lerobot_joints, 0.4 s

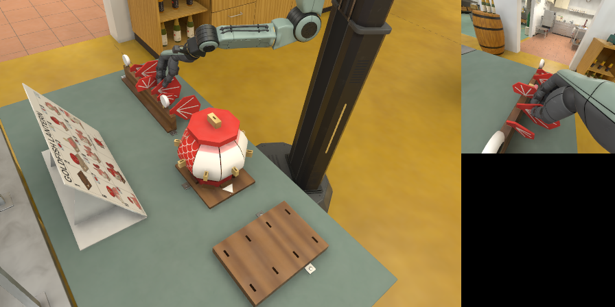R joints -8 -6 98 -31 -60 85, 571 -2 866, 36 20 -91, 50 -87 0, 0, tips 20 47 149, 31 66 150, 8 67 149, -13 49 79. Torso joints 787. Base. Camera 488 1043 1584, -13 -67 -73, -99 12 6
{"j1.pos": -8.4, "j2.pos": -6.1, "j3.pos": 98.0, "j4.pos": -30.6, "j5.pos": -59.9, "j6.pos": 84.5, "grip.pos": 0, "thumb_x.pos": 19.8, "thumb_y.pos": 47.4, "thumb_z.pos": 148.5, "index_x.pos": 31.0, "index_y.pos": 66.5, "index_z.pos": 149.7, "middle_x.pos": 7.8, "middle_y.pos": 67.3, "middle_z.pos": 149.2, "ring_x.pos": -13.3, "ring_y.pos": 48.6, "ring_z.pos": 78.7, "t1.pos": 787.0, "forward.pos": 0.0, "left.pos": 0.0, "turn_left.pos": 0.0}

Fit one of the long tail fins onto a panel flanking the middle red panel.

{"j1.pos": -8.4, "j2.pos": -6.1, "j3.pos": 98.7, "j4.pos": -30.5, "j5.pos": -60.5, "j6.pos": 84.1, "grip.pos": 0, "thumb_x.pos": 20.7, "thumb_y.pos": 62.8, "thumb_z.pos": 143.8, "index_x.pos": 29.2, "index_y.pos": 59.0, "index_z.pos": 147.4, "middle_x.pos": 7.8, "middle_y.pos": 60.4, "middle_z.pos": 146.5, "ring_x.pos": -13.3, "ring_y.pos": 48.7, "ring_z.pos": 73.4, "t1.pos": 787.0, "forward.pos": 0.0, "left.pos": 0.0, "turn_left.pos": 0.0}
